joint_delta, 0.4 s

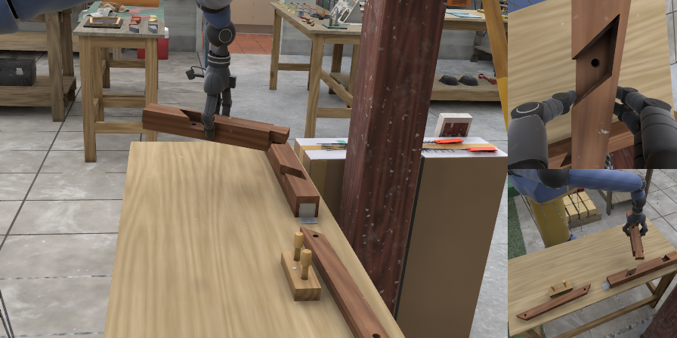R joints 107 6 -115 91 -61 16 126, 769 147 141, 1 9 -100, 65 76 8, 51, tips 0 -37 176, 15 37 178, -15 37 178. Torso joints 695. Base. Camera 134 -1279 644, 44 82 -37, 89 -45 6

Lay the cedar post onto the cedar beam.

R497435479411551533328485t500531489i500474493m500474493 B500500500
